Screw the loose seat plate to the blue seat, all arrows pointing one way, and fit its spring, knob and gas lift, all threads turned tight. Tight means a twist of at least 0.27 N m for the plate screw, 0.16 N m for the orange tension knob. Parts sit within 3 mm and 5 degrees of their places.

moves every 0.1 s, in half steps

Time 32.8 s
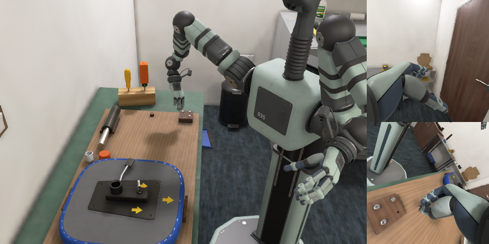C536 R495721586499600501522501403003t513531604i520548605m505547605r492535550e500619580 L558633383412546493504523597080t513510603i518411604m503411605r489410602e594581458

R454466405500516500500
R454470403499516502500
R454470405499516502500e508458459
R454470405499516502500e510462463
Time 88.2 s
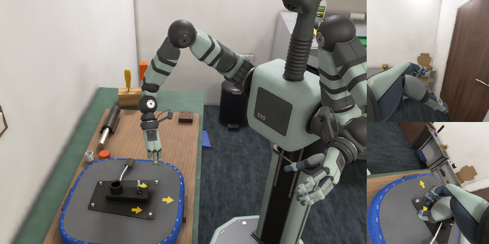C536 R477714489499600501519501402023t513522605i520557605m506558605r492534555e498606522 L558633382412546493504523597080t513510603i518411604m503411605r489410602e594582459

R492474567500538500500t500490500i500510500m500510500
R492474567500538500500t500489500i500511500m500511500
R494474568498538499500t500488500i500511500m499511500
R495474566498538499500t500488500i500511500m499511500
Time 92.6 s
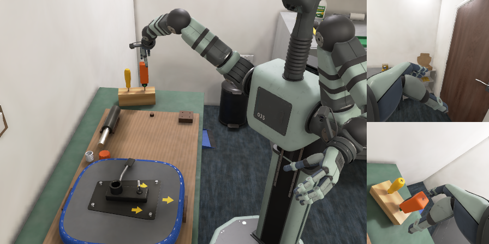C536 R453689638500600500474500597080t512491604i520586605m505587606r492534555e495611561 L558633383412547493504523597080t513510603i518411604m503411605r489410602e594582459

R500498533500522500500
R499500523500514500500
R501500513502508501500
R502498504
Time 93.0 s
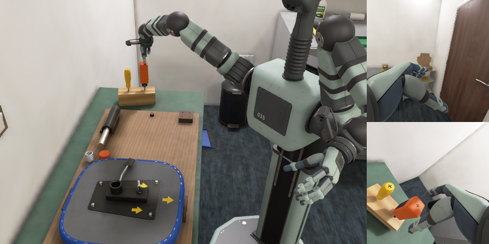C536 R452689645500600500489500599080t512491604i520586605m505587606r492534555e494615565 L558633383412546493504523597080t513510603i518411604m503411605r489410602e594582459

hold
hold
hold
hold
Rt500499500i499502500m500501500r500499508
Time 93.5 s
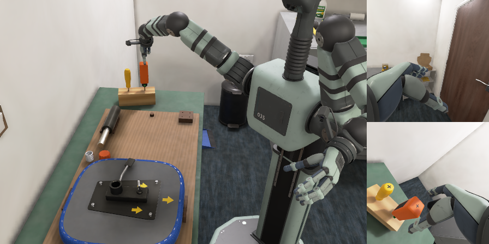C536 R452689645500600500489500599080t512491604i520587605m505587606r492534555e494615565 L558633383412547493504523597080t513510603i518411604m503411605r489410602e594582459

Ri498502499m499502499r499506530
Rt500498499i498502499r498528544
Rm498502500r498550536
Rm499501500r499548517
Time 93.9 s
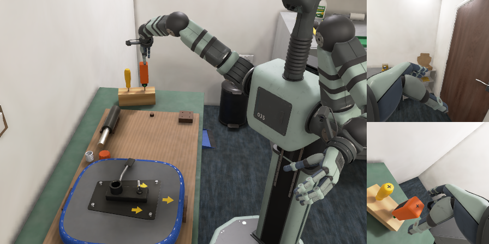C536 R452689645500600500489500599080t512490603i518589604m504590605r490569603e494615565 L558633383412547493504523597080t513510603i518411604m503411605r489410602e594582459

Rr500527502
Rr500513498
Rr500506499
hold
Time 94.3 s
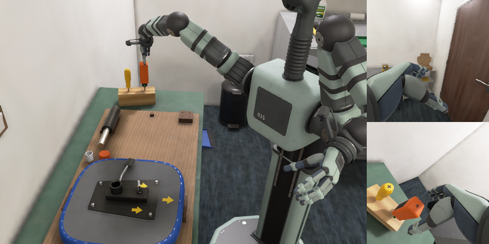C536 R452689645500600500489500599080t512489603i518589604m503590605r490590602e494615565 L558633383412546493504523597080t513510603i518411604m503411605r489410602e594582459

hold
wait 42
R492506502t500507502i500495501m500498500r500499500
R482518502t500511502i500491501m500495500r500495500
R484540502498500499500i500492501m500492500r500492500
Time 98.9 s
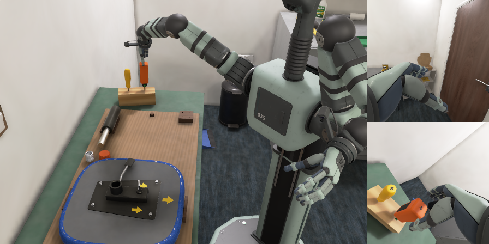C536 R449692646500600500489500599074t512497605i518582605m503586605r490586602e493617566 L558633382412546493504523597080t513510603i518411604m503411605r489410602e594582459

R496558499t500506500i500494500m500494500r500490500
R503564499t500503500m500494500r500496500
R503556499i500498500m500499500r500496500
R503544499t501513500i500492500m500495500
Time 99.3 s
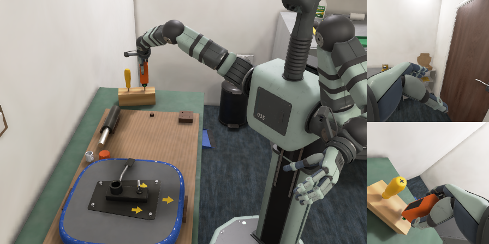C536 R449703646501600499489501599065t512501605i518578605m504580605r490580602e491624568 L558633383412547493504523597080t513510603i518411604m503411605r489410602e594582459

R503532499t501500500i500500501m500497500
R501516498t500497500i500502500m500498500
hold
hold
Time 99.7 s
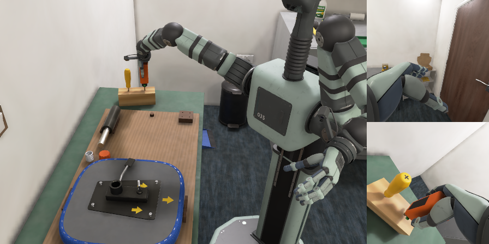C536 R449708646500600499489501599064t513501605i518578605m504578605r490578602e490626569 L558633382412546493504523597080t513510603i518411604m503411605r489410602e594582459

Rt500498500i500499500m500498500r500499500
Ri500496500m500495500r500496500
Ri500495500m500495500r500496500
Rt500499500i500495500m500495500r500496500
Ri500495500m500495500r500495500
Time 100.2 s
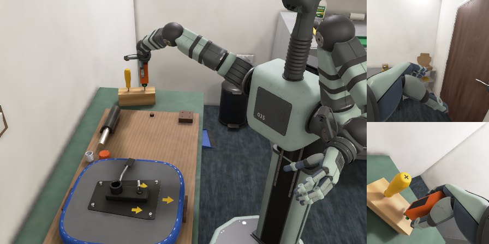C536 R449708646500600499489501599060t513499605i518572605m504572605r490573602e490626569 L558633383412546493504523597080t513510603i518411604m503411605r489410602e594582459

Rt500499500i500495500m500495500
Ri500495500m500495500r500495500
Rt500499500i500495500m500495500r500495500
Ri500495500m500495500r500495500
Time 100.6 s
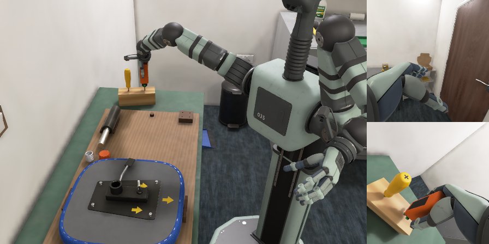C536 R449708646500600499489501599055t512498605i518566605m504565605r490567602e490626569 L558633383412546493504523597080t513510603i518411604m503411605r489410602e594582459

Rt500499500i500495500m500495500r500495500
Ri500495500m500495500r500495500
Ri500497500m500501500r500495500
Rt501512501i500495499m500498499r500495500
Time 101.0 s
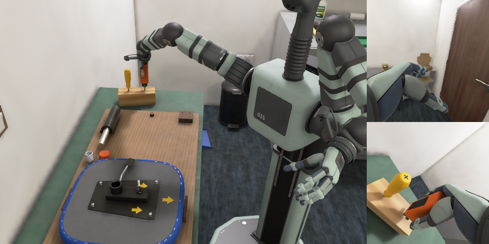C536 R449708646500600500489500599053t512497605i518562606m504563605r490562602e490626569 L558633383412546493504523597080t513510603i518411604m503411605r489410602e594582459

Rt501525500i500489497m500495498r500497499
Rt501533497i499483495m500491497r500495499
Rt500523498i499482495m500490498r500493498
R504498498t501525494i499474493m500483497
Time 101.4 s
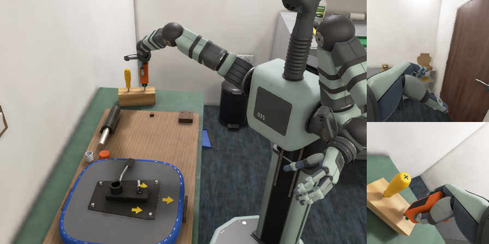C536 R449708646500600500489500599036t513512605i517561605m503561605r489561602e490626569 L558633383412546493504523597080t513510603i518411604m503411605r489410602e594582459

Rm500483496
Rr501493498
Rt500526494
hold
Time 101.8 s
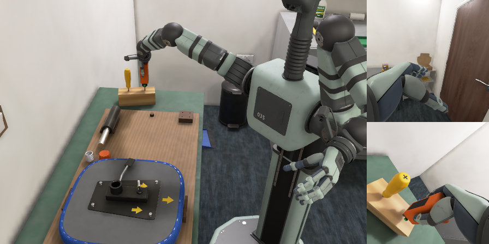C536 R449708646500600501489499599036t514510605i515559606m502558606r490558602e490626568 L558633383412546493504523597080t513510603i518411604m503411605r489410602e594582459

Re512490518
Re520486528
R502496497t499527494r500495499e522486529
R504478498
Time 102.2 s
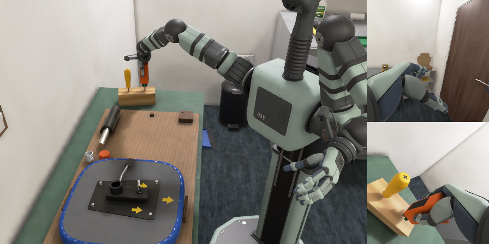C536 R449708646501600501489499599036t514510605i515559606m502558606r489558602e492624572 L558633383412547493504523597080t513510603i518411604m503411605r489410602e594582458

R504454498
R504422498
R504404491499498502500t498528494m502488495
R510414466497494501500
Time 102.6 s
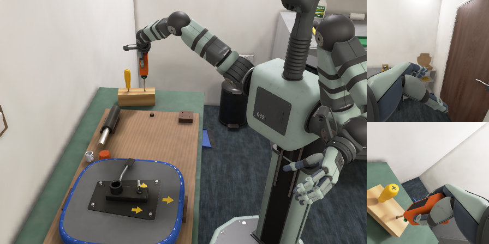C536 R449693645500600501488499599036t513509605i515558606m503557606r489557602e496616570 L558633383412547493504523597080t513510603i518411604m503411605r489410602e594582458

R514442435497490501500
R516468410498486499500
R517484398500482500500
R517492394500482500500
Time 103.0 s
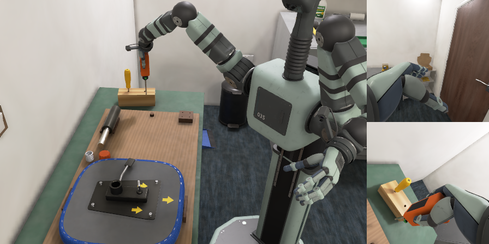C536 R452687626500600500477500597036t512508605i516557606m504557606r489557602e500603558 L558633382412547493504523597080t513510603i518411604m503411605r489410602e594582458

R520494393500482500500t498529493i501479492
R520494393500482500500
R522492394499482502500
R520492393497482501500
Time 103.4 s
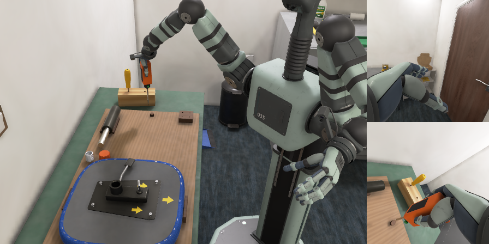C536 R456687603499600500464500593036t510508604i516556606m504557606r489557602e506595544 L558633383412547493504523597080t513510603i518411604m503411605r489410602e594582459

R520492393498482499500t501530494
R518492392500482500500
R518492392500482500500
R520492393500482500500
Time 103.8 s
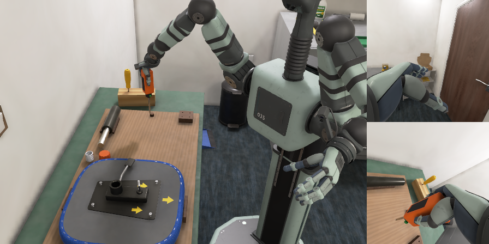C536 R460686581500600500452500588036t510508604i516556606m504557606r489557602e514590530 L558633382412547493504523597080t513510603i518411604m503411605r489410602e594582459

R521492392500482500500
R519492391500482500500
R518492392500482500500
R520492393498482499500t502530494m500488495
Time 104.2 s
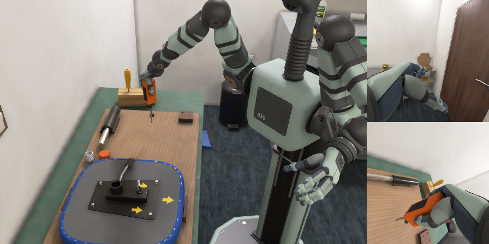C536 R463685561500600501442499581036t510508604i516556606m504557606r489557602e524588516 L558633382412547493504523597080t513510603i518411604m503411605r489410602e594582459

R520492393498482499500e555498452
R520492393500482500500e555500460
R520494393499482502500e551494481
R520494393497482501500e540488505
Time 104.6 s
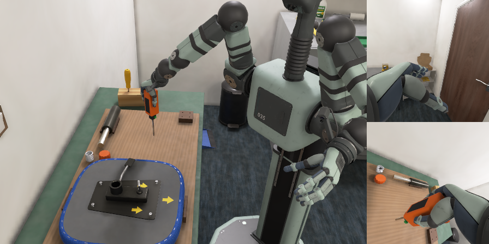C536 R467685539499600501432499573036t511508604i516556606m503557605r489557602e536588508 L558633382412546493504523597080t513510603i518411604m503411605r489410602e594582459

R520494393498482499500e527486518
R518494392500482500500e514488519
R519494395500482500500e502492518
R520492393498482499500e492496516
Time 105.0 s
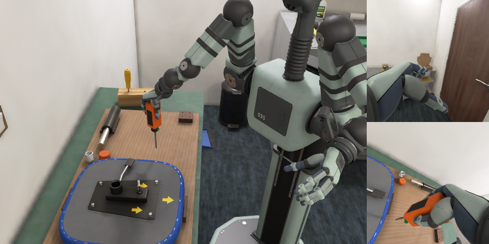C536 R471684514499600501422499562036t511508604i516556606m503557605r489557602e540585511 L558633382412546493504523597080t513510603i518411604m503411605r489410602e594582459

R520492393498482499500e482500512
R520494393500480500500t503530494r500496500e477506502
R519494395500480500500e476512489
R519494395500482500500e470516483
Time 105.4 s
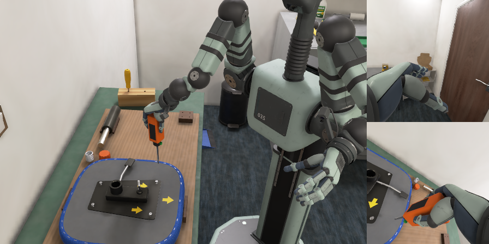C536 R475683491499600501414499551036t512508604i516556606m503556605r489557602e537586512 L558633382412546493504523597080t513510603i518411604m503411605r489410602e594582459

R519494398500482500500t501530494r500495499e473518475
R518496411498484499500e477520473
R515500431498488499500e484520473
R509510458499492502500e488518475
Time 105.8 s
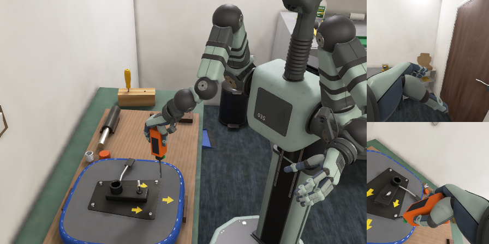C536 R478684473499600501409499542036t513508604i516556606m503556605r489556602e532590507 L558633382412546493504523597080t513510603i518411604m503411605r489410602e594582459

R505518482
R501512498
R501504503
hold
hold
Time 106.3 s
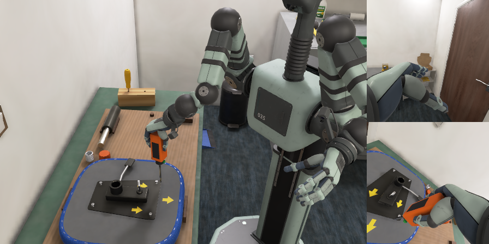C536 R478686472499600501409498541036t513508604i516556606m503556605r489556602e531592504 L558633382412546493504523597080t513510603i518411604m503411605r489410602e594582459

hold
hold
Rt499530494i501480492
R501496506
R501496506501500498500
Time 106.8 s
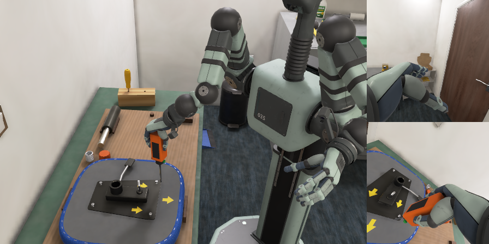C536 R478686472499600501409498541036t512507604i518556606m503556605r489556603e531592504 L558633382412546493504523597080t513510603i518411604m503411605r489410602e594582459

hold
hold
R497502508501500503500
R494506513
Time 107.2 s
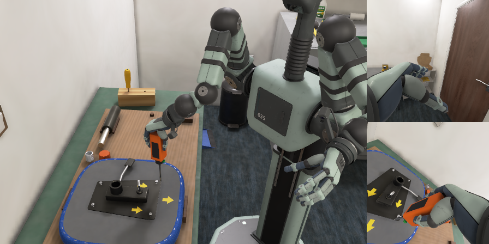C536 R478687473498600502409498541036t512507604i518556606m503556605r489556603e531592504 L558633382412546493504523597080t513510603i518411604m503411605r489410602e594582459

R492508516502500504500
R490508515502500504500
R493506514
R495502511501500503500
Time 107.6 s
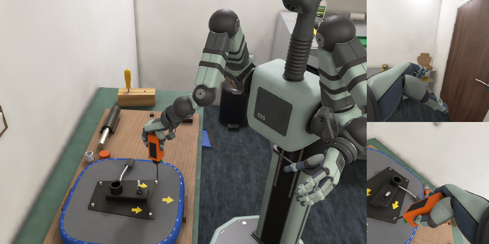C536 R476689476496600503409496541036t512507604i518556606m503556605r489556603e530592504 L558633382412546493504523597080t513510603i518411604m503411605r489410602e594582459

R498500506
hold
hold
hold
R501500503
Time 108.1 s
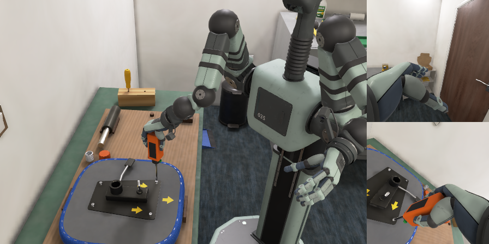C536 R475689476495600503409495541036t512507604i518556606m503556605r489556603e529593504 L558633382412546493504523597080t513510603i518411604m503411605r489410602e594582459

R501504503
R501508503
R502510501
R502514501
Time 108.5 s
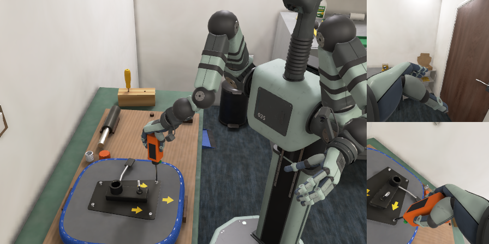C536 R475690476495600503409494541036t512507604i518556605m503556605r489556603e529593503 L558633382412546493504523597080t513510603i518411604m503411605r489410602e594582459

R502516501
hold
R502514504501500498500
hold
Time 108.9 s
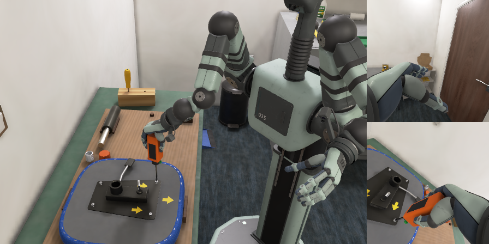C536 R475690476495600502409494541036t511507604i518556605m503556605r489557603e528594502 L558633382412546493504523597080t513510603i518411604m503411605r489410602e594582459

R502516504t502531494i499481493r501494499
hold
R502514504
hold
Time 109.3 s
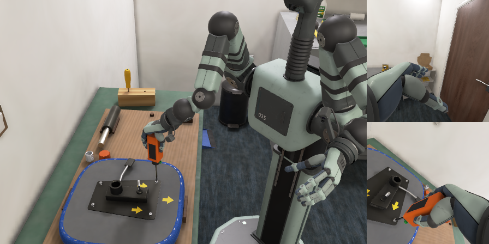C536 R475691476495600502409494541036t511507604i517556605m503556605r490557603e528594502 L558633382412546493504523597080t513510603i518411604m503411605r489410602e594582459

R502514504501502498500
hold
hold
hold
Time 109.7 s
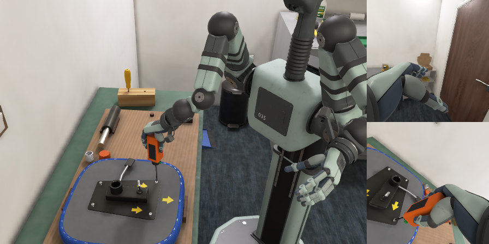C536 R475691476495600503409495542036t512507604i517556605m503556605r490557603e528594502 L558633382412546493504523597080t513510603i518411604m503411605r489410602e594582459

R502514504
hold
R502514504
hold
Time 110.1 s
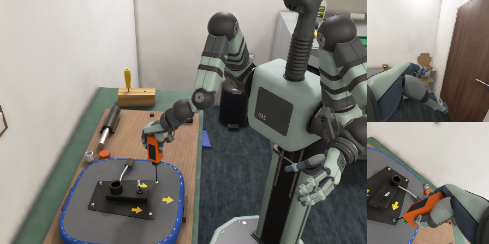C536 R475691476495600503409494542036t512507604i517556605m503556605r490557603e528594502 L558633382412546493504523597080t513510603i518411604m503411605r489410602e594582459

R503514502
hold
R502514504500500500500
R502514504
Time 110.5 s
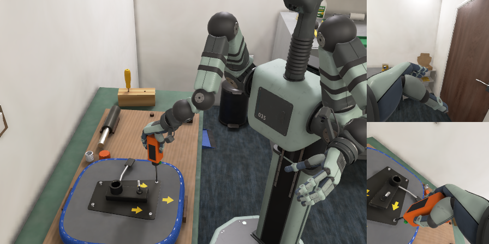C536 R475691476495600502410494542036t511507604i517556605m503556605r490557603e528594502 L558633382412546493504523597080t513510603i518411604m503411605r489410602e594582459

hold
hold
R502514504
Rt503531495r500494498
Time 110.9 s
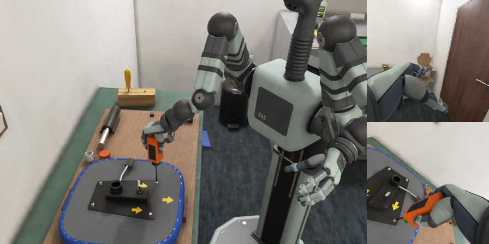C536 R475691476495600502410494542036t512507604i517556605m503556605r490557603e528594502 L558633382412546493504523597080t513510603i518411604m503411605r489410602e594582459

R502514504
hold
R503514502
hold
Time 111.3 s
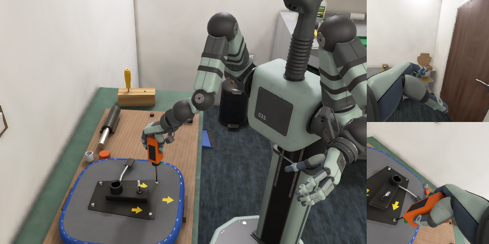C536 R475692476495600503410494542036t512507605i517556606m503556605r489556602e528595502 L558633382412546493504523597080t513510603i518411604m503411605r489410602e594582459

R503514502
R502514504501502498500
hold
R499498502500500500500
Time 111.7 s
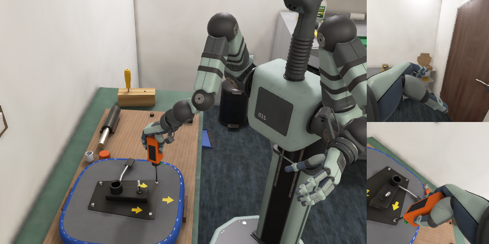C536 R475692476495600502410494542036t511507604i518556606m504557605r489557602e528595502 L558633382412546493504523597080t513510603i518411604m503411605r489410602e594582459

hold
Rt505531494m500487494
hold
Rt509531494i499482493r500492498
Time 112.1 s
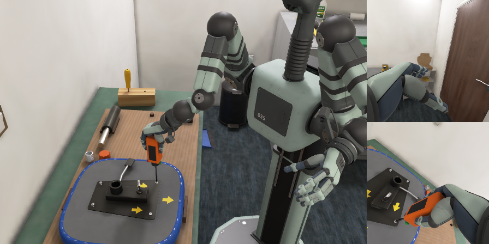C536 R475692475494600502409494541036t508508604i518555606m504557606r490559603e528594502 L558633382412546493504523597080t513510603i518411604m503411605r489410602e594582459

R504498505503496499500
R504496505503478499500t510531494
R502494504504462498500
R502492504504452501500
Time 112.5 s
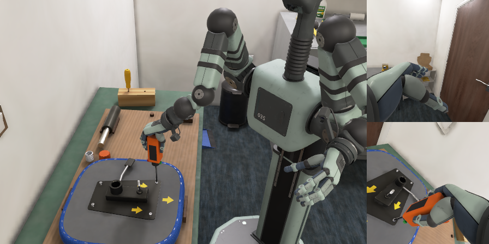C536 R475692476495600502404495526036t513507605i518556606m503556605r489556602e528592505 L558633382412546493504523597080t513510603i518411604m503411605r489410602e594582459

R502490501502450501500
R502490501503454499500t502532494i499481493
R500490500503464499500
R502484501502476501500t498531494i499480492
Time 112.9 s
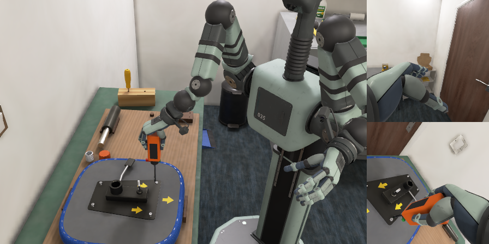C536 R475690476495600503401495491036t516508605i518557606m503556605r489555602e527589513 L558633382412546493504523597080t513510603i518411604m503411605r489410602e594582459

R504482501500486500500
R503488502
hold
hold
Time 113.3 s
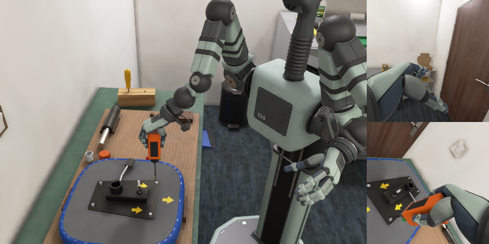C536 R475688476495600502401495487036t515508605i517557606m503556605r489555602e527587516 L558633382412546493504523597080t513510603i518411604m503411605r489410602e594582459

Rt498531494
hold
R502494501t497531493
R502482494500498500500
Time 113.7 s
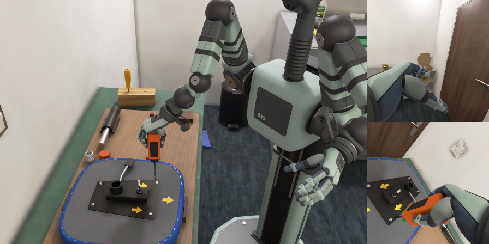C536 R475688476495600503401495487036t514508605i517557605m503556605r489556602e527587516 L558633382412546493504523597080t513510603i518411604m503411605r489410602e594582459

R502466482500494500500
R503456459500488500500
R502454435502484501500
R500464416502480501500
